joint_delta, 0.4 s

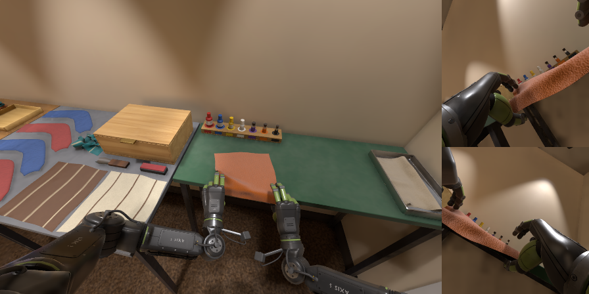R joints 31 38 -87 92 -88 -72 131, 491 -111 7, 93 20 -30, 29 7 95, 62, tips 15 8 124, 24 85 125, 6 85 125, -10 40 66, -22 39 59. L joints 40 25 -97 92 -58 -92 112, 506 92 -6, 87 13 -48, -47 -7 -88, 62, tips 15 -8 124, 24 -85 125, 6 -85 125, -10 -40 66, -22 -39 60. Torso joints 390. Base. Head 10 42. Camera 104 14 566, 73 13 -67, 18 -98 0

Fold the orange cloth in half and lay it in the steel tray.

R501503502507503502495501t500500500i500500500m500501500r500500499l501500499 L504505504514503500490501t500500500i500500500m500500500r500500500l500500500 B500500500 E501500
